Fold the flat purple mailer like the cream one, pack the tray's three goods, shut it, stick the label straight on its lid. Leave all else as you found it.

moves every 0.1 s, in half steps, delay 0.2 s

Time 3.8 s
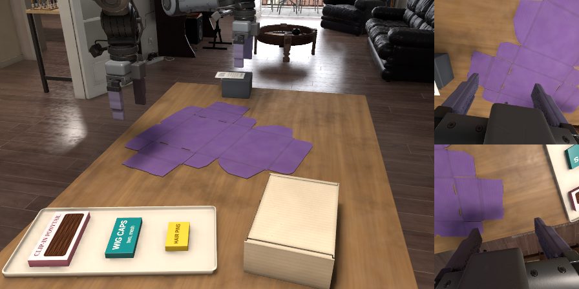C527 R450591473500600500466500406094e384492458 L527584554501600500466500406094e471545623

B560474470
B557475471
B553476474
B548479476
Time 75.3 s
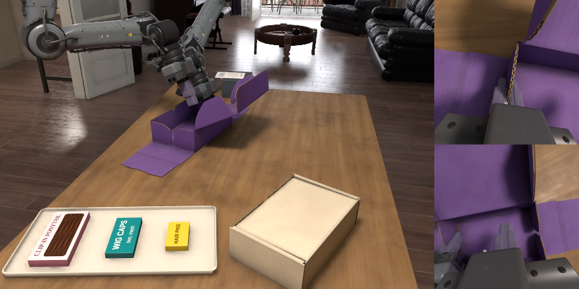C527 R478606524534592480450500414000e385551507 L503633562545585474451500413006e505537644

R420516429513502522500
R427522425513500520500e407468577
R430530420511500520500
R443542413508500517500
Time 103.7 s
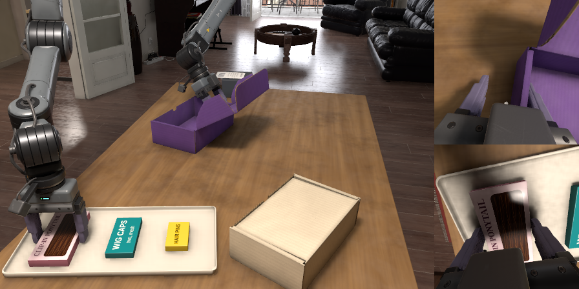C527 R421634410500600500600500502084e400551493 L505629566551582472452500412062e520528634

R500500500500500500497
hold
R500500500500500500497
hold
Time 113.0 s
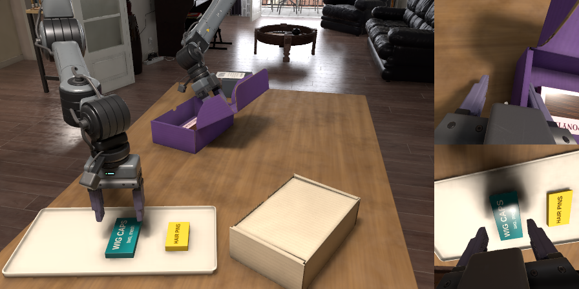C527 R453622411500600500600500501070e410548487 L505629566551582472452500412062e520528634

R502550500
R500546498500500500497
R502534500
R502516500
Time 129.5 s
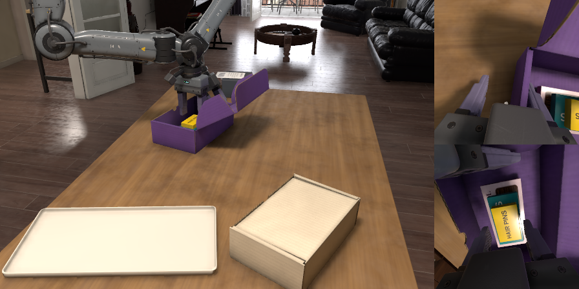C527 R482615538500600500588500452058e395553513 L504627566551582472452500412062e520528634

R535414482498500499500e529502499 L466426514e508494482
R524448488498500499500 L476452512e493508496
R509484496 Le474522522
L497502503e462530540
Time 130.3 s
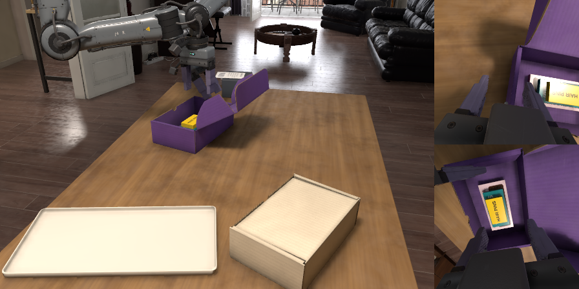C527 R487598536502600499587498451071e399553513 L498614569550582472451500413062e513532642

Le448520543
Le446518541
L500500500500500500500e443518538
Le443516536
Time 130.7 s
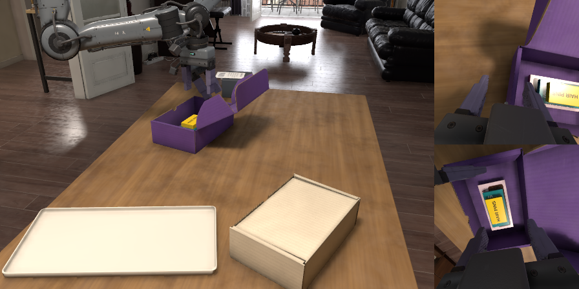C527 R487598536502600499587498451071e399553513 L498614569550582472451500413062e502537652

Le440514533
Le437512529
Le436512525
Le433512522
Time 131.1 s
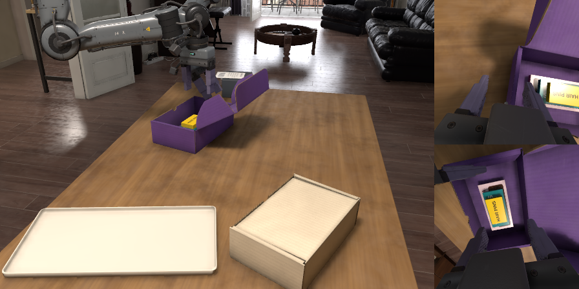C527 R487598536502600499587498451071e399553513 L499614569550582472451500413062e489540659

Le430510518
Le428508515
Le427506511
Le424504508
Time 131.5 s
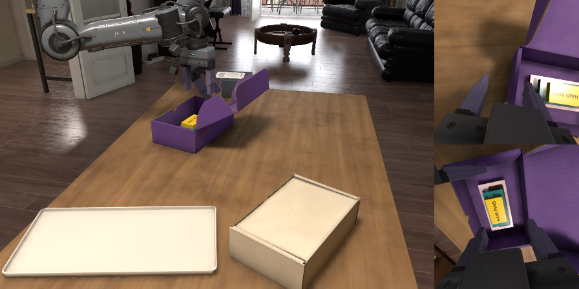C527 R487598536502600499587498451071e399554513 L498614569550582472451500413062e473542663

R511478495500500498510 L483492506e430500508
R529442485499500496500 L448476516e443494511
R542418478497500497520 L423474524
R546412477497500497500 L409490525
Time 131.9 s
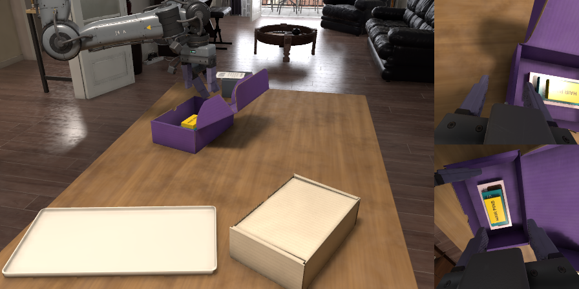C527 R490592534503600498587496451075e402554513 L493612571550582472451500413062e459542665

R553422473497500497505 L409506515500500500505
R567442462 L413518496
R580464455500500500500 L427530470500500500513
R587478451 L445542443
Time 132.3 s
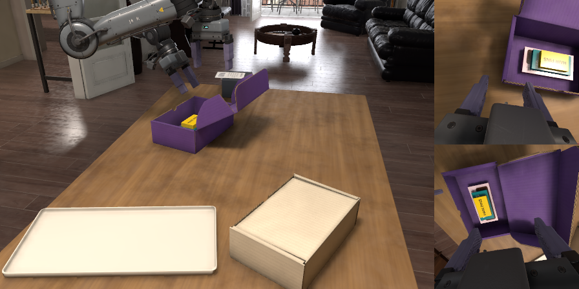C527 R502576528505600497587494451094e416552514 L474612574550582472451500413062e447541665

R576502457500500502500 L465546430500500502513e474530424
R554534469503500505500 L481542428e486528425
R531560482503500505500 L495532444
R511574493503500505500 L504518466500500500500
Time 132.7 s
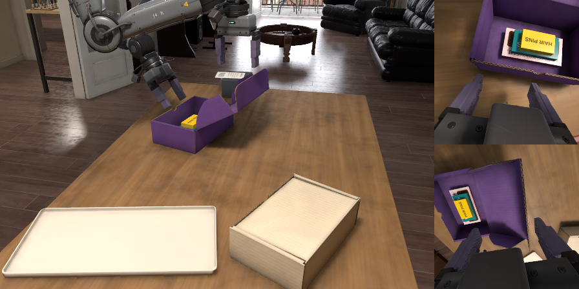C527 R518577519503600498587497451094e430548516 L465621560550582472451500413080e440546651

R500580500503500505500 L508508484
R497578503504500507500
R496568501503500505500
R500554500503500503500
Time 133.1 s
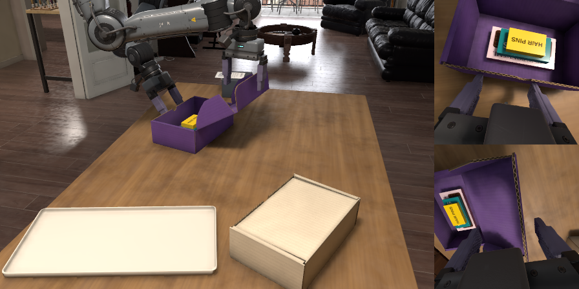C527 R520593518497600501587503451094e431548517 L466624555550582472451500413080e440548645

R500536500
R500514500
hold
hold
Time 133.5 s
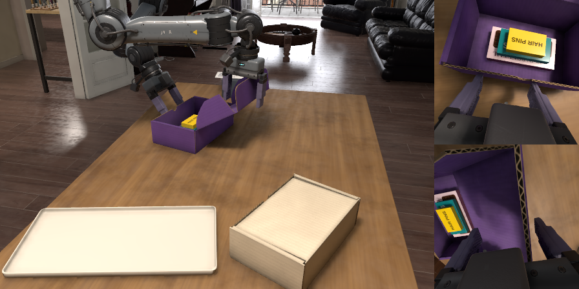C527 R520601518496600502587505451094e431548517 L466624555550582472451500413080e440548646

hold
R487500507
R477496514
R473484515
R473468515
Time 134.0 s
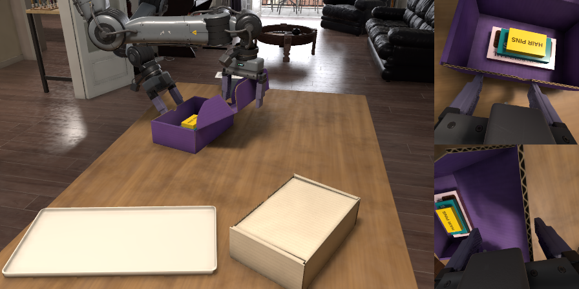C527 R518601519496600502587505451094e429549517 L466624555550582472451500413080e440548646

R460456522
R446450531498500499500
R435456538497500497500
R429466539497500497500
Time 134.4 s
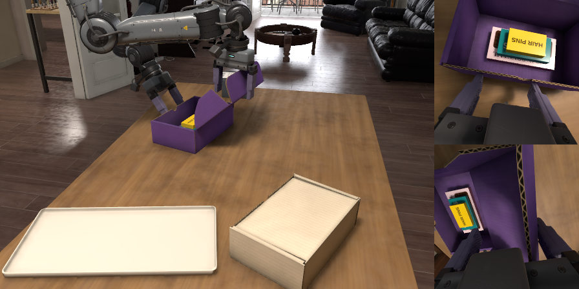C527 R510593523497600502587504451094e421551518 L466624555550582472451500413080e440548646

R425478540
R424486543e436506490
R426496542503500503500e441504495
R429504539503500505500
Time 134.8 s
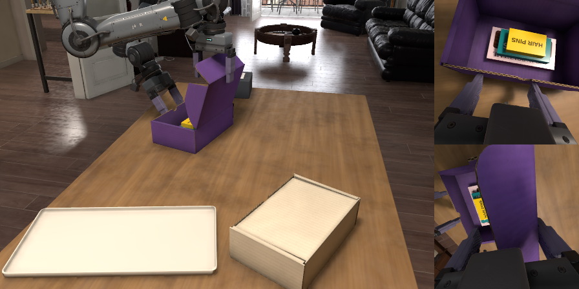C527 R495586532499600500587501451094e407553517 L466624555550582472451500413080e440548646

R435512538504500507500
R438520535504500507500 L499500504500500502500
R442532532506500509500 L497500523504500507500
R449538528507500511500 L498498544510502514489
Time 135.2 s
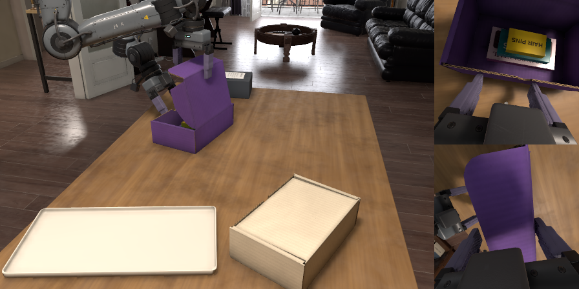C527 R480587540496600502587505451094e395553517 L466624555550582472451500413080e440548646

R462534523507500511500 L510494561513510520500
R478526513504500507466 L527490570515520521477
R491514506 L538486573517526521500
L540486567515526519464e568466579
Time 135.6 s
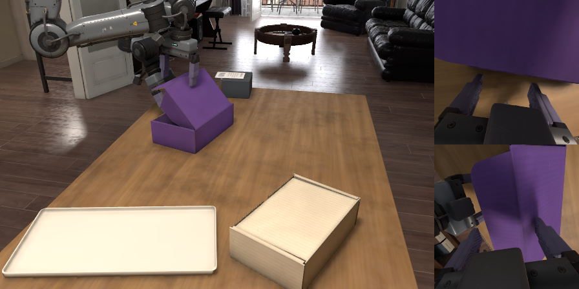C527 R470595546489599506586513451094e389553519 L467623565539589476447501415080e446544658

L539486561514526517500
L540486556514526517460e519458563
L543488543512528516460e466468537
L546490530510528514460e417490497
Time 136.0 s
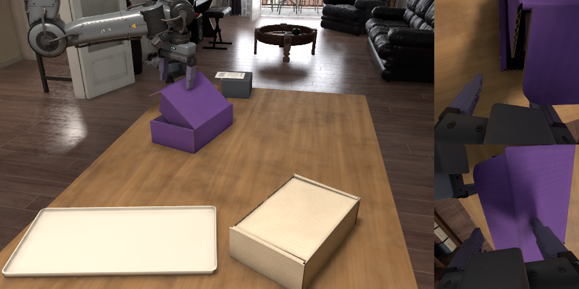C527 R469596546488599506586513451073e389553519 L476620580522596481431501428080e456536674

L556492511509530512467e401520445
L571496489506534509500
L583498470504536507479
L587498459504538507500
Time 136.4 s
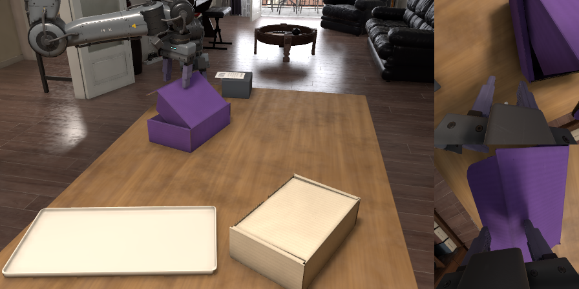C527 R469596546488599506586513451060e389552519 L488618585508599485417499445040e439540664

L586500453503538505478
L587500451501538506500
L587498451501536506496
L584496447501536506500
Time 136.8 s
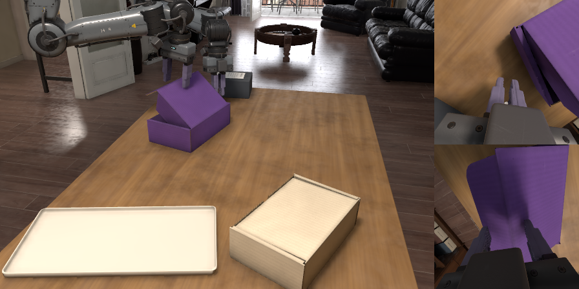C527 R469596546488599506586513451060e389552519 L507618576500599486405496470011e442551630

L572498448503536505495
L550500443506536507500
L526502455505528505500
L510500479e514500490
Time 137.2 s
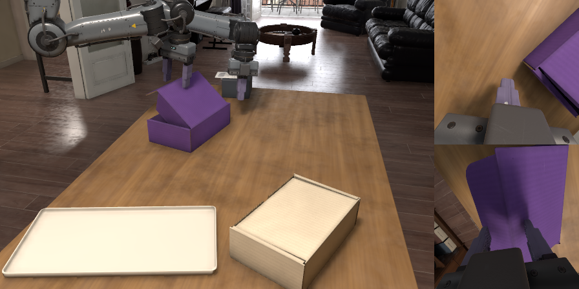C527 R469596546488599506586513451060e389552519 L524617564491599489400491497000e460553610

R499502502 L500502500500502500500e487502505
Le483502506
L496500493500504500500
L486502466505516503500
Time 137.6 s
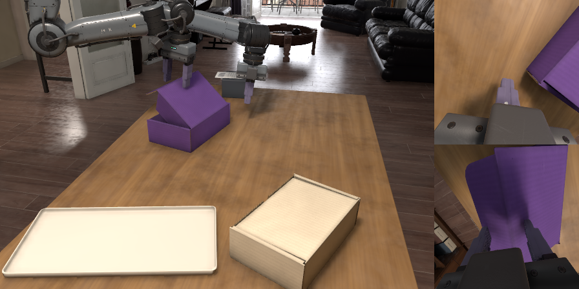C527 R469596546488599506586513451060e389553519 L526618560488599492401489506000e461553609

L473506438508528506500
L462508425510534508500
L453508423510536508500
L451508423508536508500
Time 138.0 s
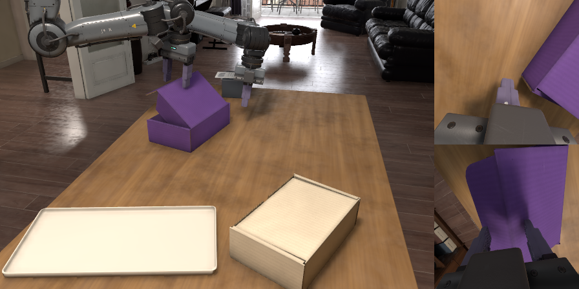C527 R469596546488599506586513451060e389553519 L522619550484599498403485520000e467552605

L450508428508532508500
L447508439508524506500
L444510456505518503500
L455508474e486500495
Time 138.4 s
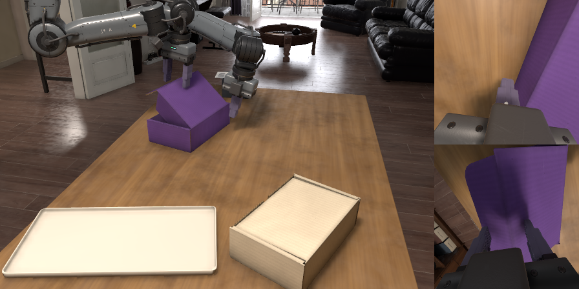C527 R469596546488599506586513451060e389553519 L511621534479597510412477543000e473548595

L471506488e482504504
L482502494
L502500500500500500500
R500500500
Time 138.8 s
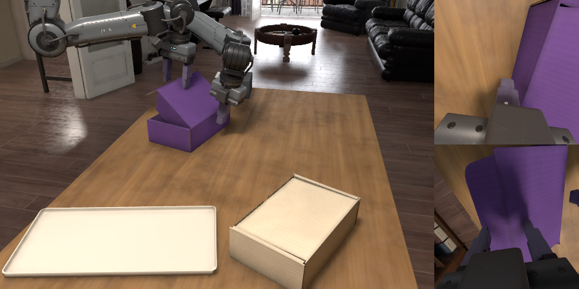C527 R469596546488599506586513451060e389553519 L504622530479597512415476547000e472548595

hold
hold
hold
L497498503497500497500
L492498508494500491500
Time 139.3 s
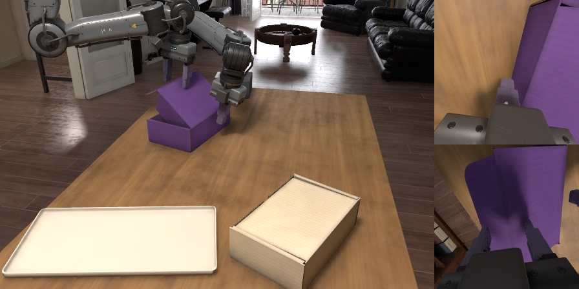C527 R469596546488599506586513451060e389553520 L504622530480597513415476547000e472548595

L487502515493500487500
R500504500500500498500 L483500514490500486500
R504520501496500493500 L484498512491502488500
R508536500492502485497 L488500509494502491500
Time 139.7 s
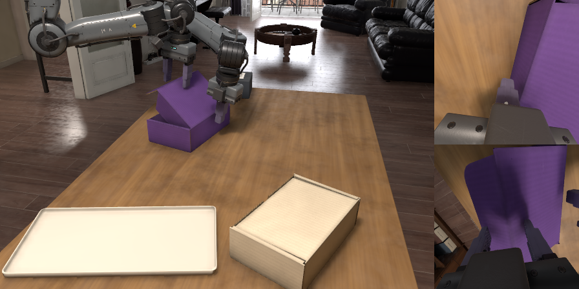C527 R469596546489599506586513451060e389553519 L502622532487599508414484548000e468551603

R512532497487502478500 L495500505497500495500
R513518495485500473500
R511512493485500473500
R509510494488500474491
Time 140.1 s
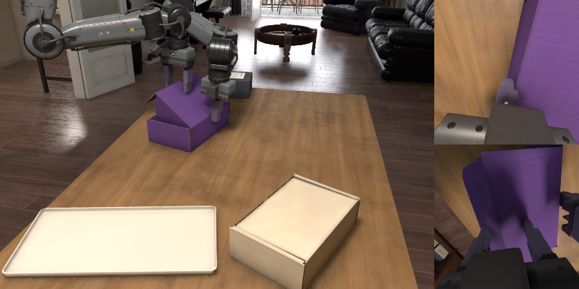C527 R471601546501600499587498450060e389552505 L500621533493600504413492549000e468552608

R509510496489500478500
R505510497490500484500
R503508497496500491500
R503504495499500496500
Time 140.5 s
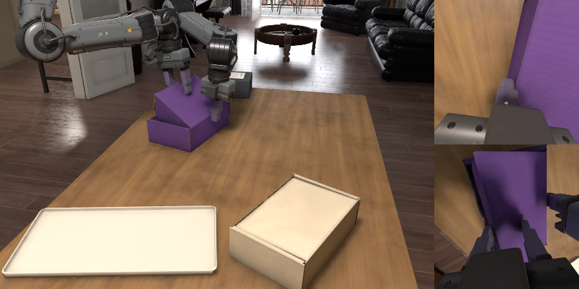C527 R472604545518598489585479451051e399549486 L500621533493600504413492549000e468552608

hold
R503500497500500498495
hold
hold
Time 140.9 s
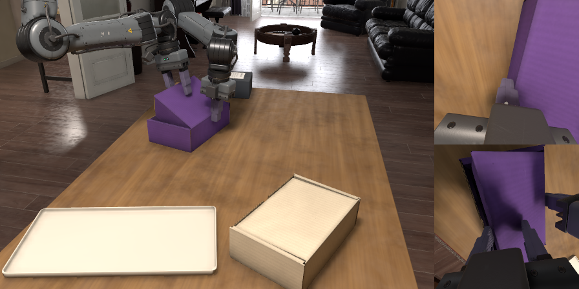C527 R472604545521597489584476452051e399548485 L500621533493600504413492549000e468552608

R503500497498500500500
hold
hold
R505504497500500498504
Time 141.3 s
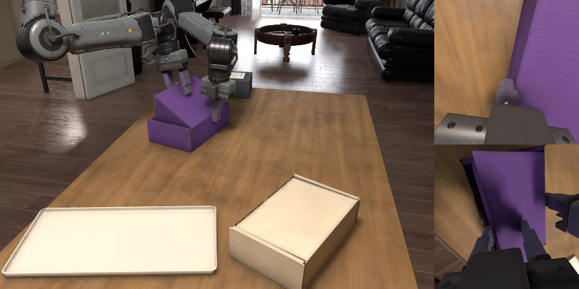C527 R472604545520597489585477452047e399548485 L500621533493600504413492549000e468552608

R502516500497500495500
R500528502496502491509
R502530501496500491500
R500528500496500493523
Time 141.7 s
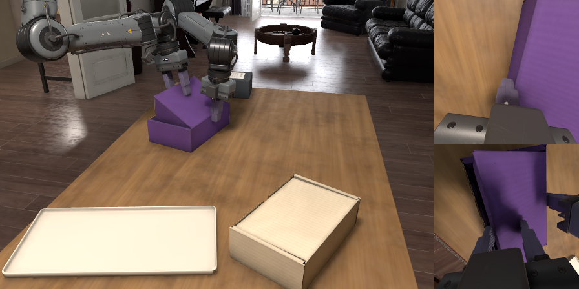C527 R471606546522597487584474452047e403547481 L500621533493600504413492549000e468552608

R489522505497500495500
R481520508498500499518
R478522513
R482526512
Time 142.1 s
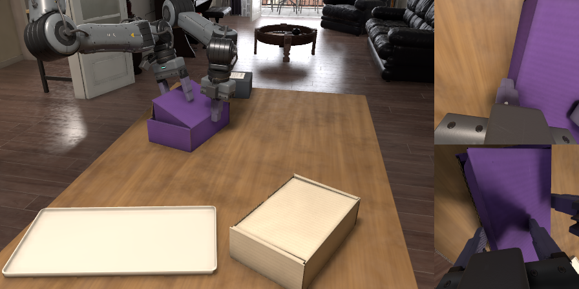C527 R470612546527595485583469453083e410544478 L500622533493600504413492549000e467552608

R486526510503500503500
R489526507506500507500
R493524506506500509500
R495522503504500509500
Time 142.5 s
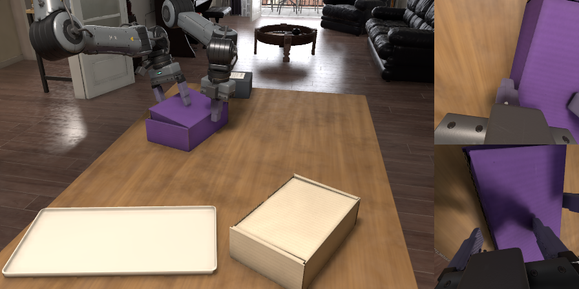C527 R467617548526596485583470453089e409545479 L500622533493600504413491549000e467552608

R496514501
hold
hold
hold
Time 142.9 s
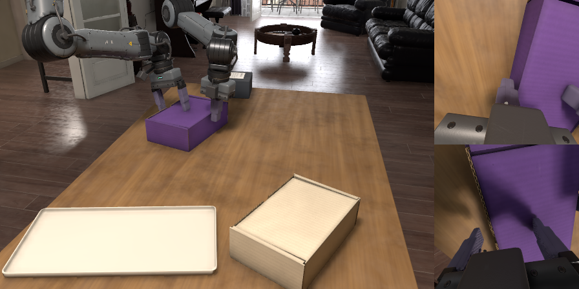C527 R466620549522597488584475452089e405547482 L500621533493600504413491549000e467552608

hold
R496478501506500509500 L513484511499500496500
R491448498510500516494 L528468524496500493510
R487430480511500520500 L535458545493500489506
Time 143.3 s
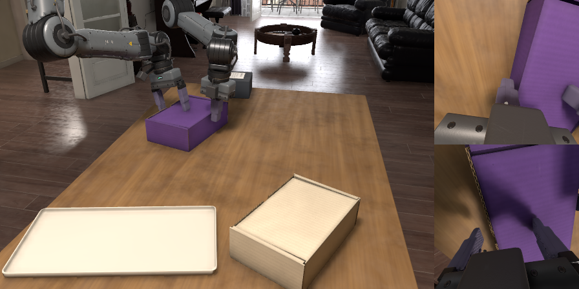C527 R466620549521597488584475452088e402548483 L500621534493600504413492549000e467552609

R491428455511500520473 L537452563490500484508
R501448426508500515500 L533456579489500478500
R512474411504500509460 L523462589488500476509
R522488402501502506463 L519464590486500475500
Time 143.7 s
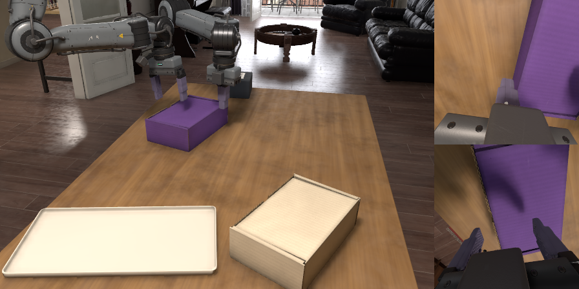C527 R464605542507600497587492451081e380550501 L508611545503600498413504549009e462554622

R525494404501502504460 L519466588486500475504
R525496414500500502468 L512474579489498478500
R522498427500500502500 L505480567490498482500e578434640
R518498436500500502484 L501484557490498484503e595416626
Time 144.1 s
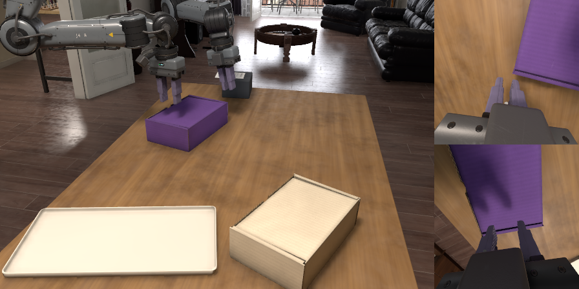C527 R468603521502600499587498451024e377550516 L512604564522597488416525548015e469547653

R514498454 L495492548492498485500e602412595
R512498471498502500500 L491498541495496487500e598418559
R507498476499502502500 L488502536495496489500e590430532
R505498476 L488502536496496491500e575444513
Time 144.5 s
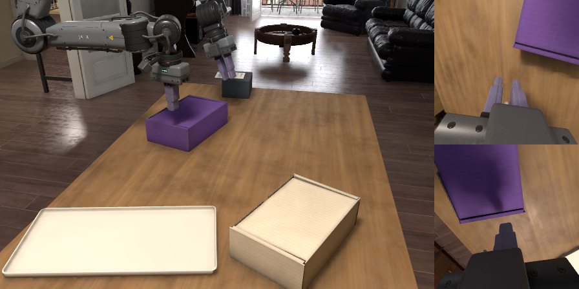C527 R471603510501600500587499451000e381551520 L512601576534592483419538544018e490529674

R506498480 L489502540496494491500e555462499
L484504539495494489503e540482486
L483506541497494488500
R500500500 L485506541497494488500
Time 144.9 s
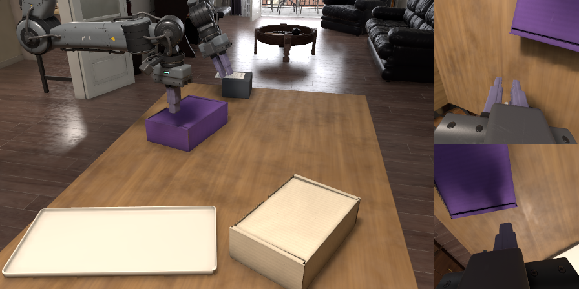C527 R472602505500600500587500450000e383551521 L509601584542589481421546540018e503520675

L484506539495494489500e474522494
L478508548494492485500e447528512
L469510569493488479500e421524529
L464510584492486473503e403514541
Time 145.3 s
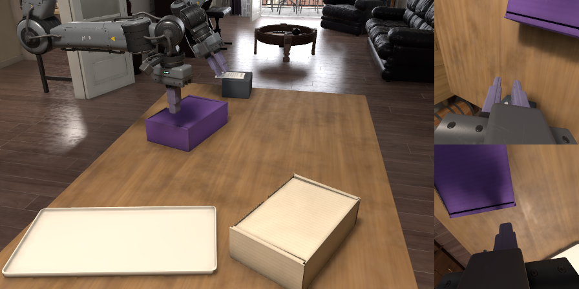C527 R472602505500600500587500450000e383552521 L506602593550584480424554535021e498524675

L462510591491484471500e397502545
L460510592491484471503e391492544
L459508590491486471500e386484541
L460508592489486472500e387480535
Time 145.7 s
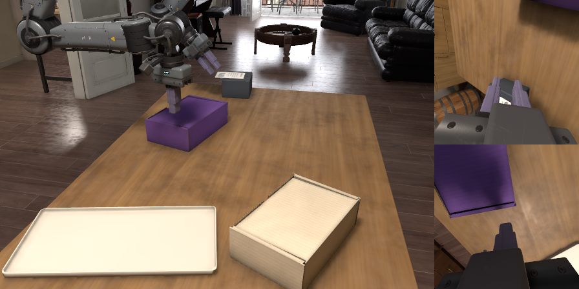C527 R472602505500600500587500450000e383551521 L498604611567571481433570524027e477524684

L460508592489486472500e388480522
L462506583492488475503e398482510
L468506565493490479500e416486501
L481504543495492487500e444494497
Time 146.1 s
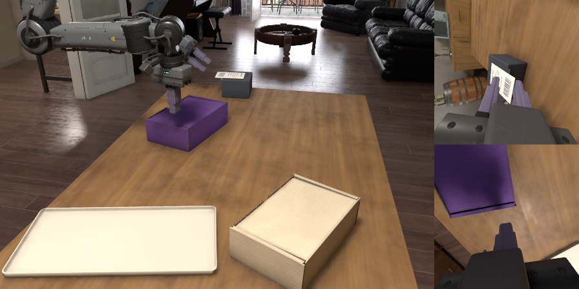C527 R472602505500600500587500450000e383551521 L489606631582554483447584512030e453520690

L492502520499496494500e475498498
L499500504
hold
hold
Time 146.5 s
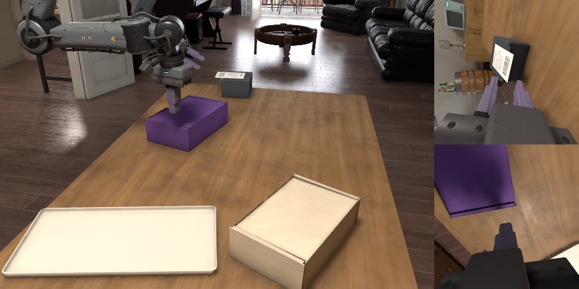C527 R472602505500600500587500450000e383552521 L486606639587547486454588508030e446519690

L514514497e495504495
L531528493e490506492
L547536489500502500500e489510488
L553536490e499514488
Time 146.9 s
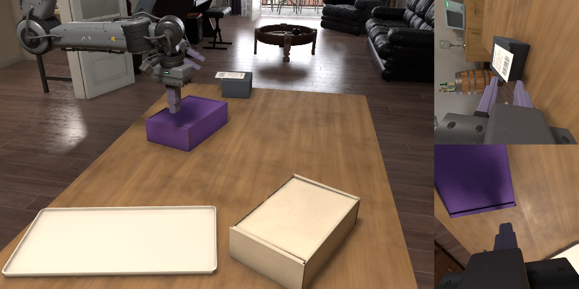C527 R472602505500600500587500450000e383551521 L488608638587547486454588508030e445520689

L550528492e510514491
L542518494
R500500500 L532510495
L524506496500500500490
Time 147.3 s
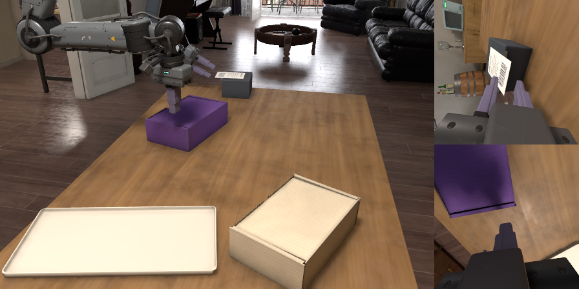C527 R472602505500600500587500450000e383551521 L498615636587547485454589508030e446523686

hold
L502498500500500500481
L500494500
L502490500500500500480
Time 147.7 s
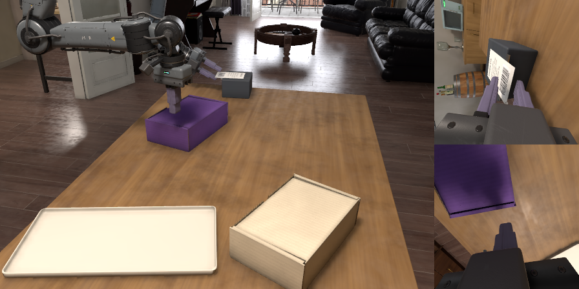C527 R472602505500600500587500450000e383551521 L503616635587546485454589508030e447523686

L504488499
L504490499
L502494500
hold
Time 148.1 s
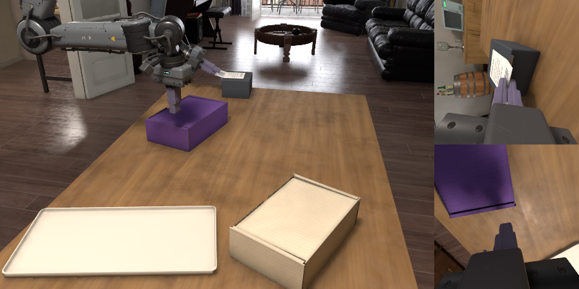C527 R472602505500600500587500450000e383551521 L503614635587547485454589508005e448522687

hold
L500500500500500500495
hold
hold
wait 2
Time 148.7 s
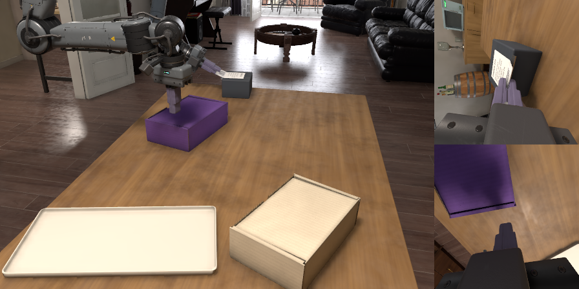C527 R472602505500600500587500450000e383551521 L503614635587547485454589508005e448522687

hold
hold
hold
L500496500
L502490500
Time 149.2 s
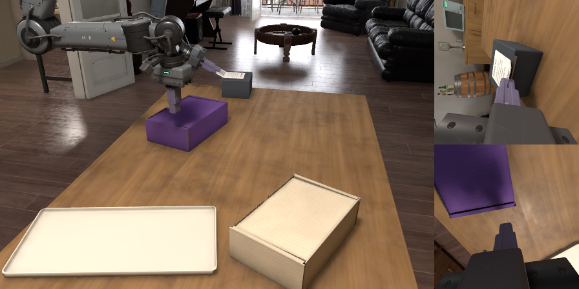C527 R472602505500600500587500450000e383551521 L503613635587546485455589508000e448522687

L506482499
L512476497
L518470498
L522466497
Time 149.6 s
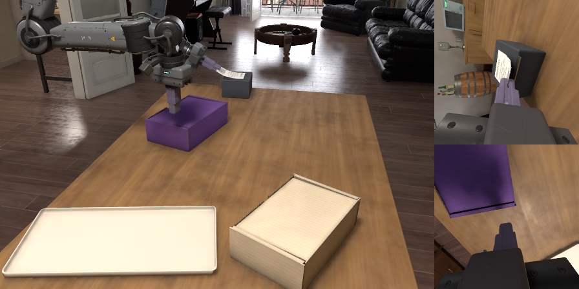C527 R472602505500600500587500450000e383551521 L504610635587547485454588508000e450520689

L524460496
L523454493
L512448474500504500500
L497448451500506500500
